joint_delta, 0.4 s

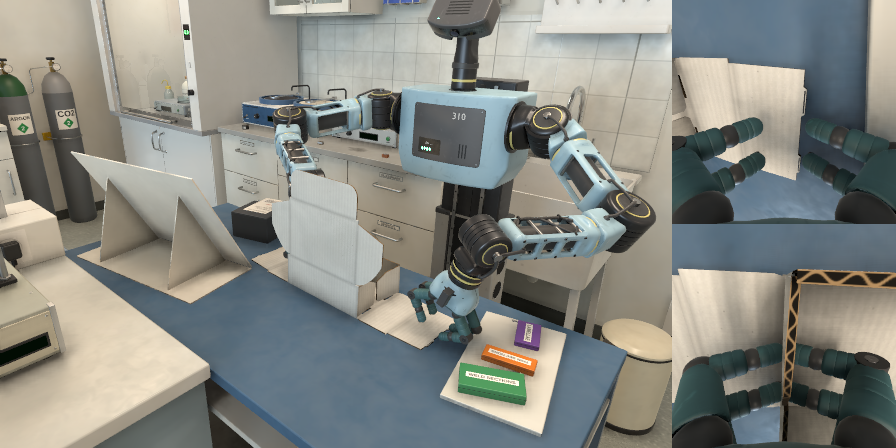R joints 84 34 -101 93 83 -75 -31, 485 -123 879, 1 0 -100, -1 100 0, 0, tips 19 -6 107, 19 7 107, -19 6 103, -19 -7 103. L joints 46 50 -50 92 81 -84 -61, 491 221 888, -1 -34 -94, 3 94 -34, 34, tips 19 25 109, 19 -25 109, -19 -25 109, -19 25 109. Torso joints 719. Base. Camera 1176 582 1407, -69 -62 -38, -67 74 1

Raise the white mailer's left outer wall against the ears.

R490493495484501505491500t500506495i500490493m500492499r500508499 L504474490493484503512499t500500500i500499500m500499500r500500500 T499 B500500500
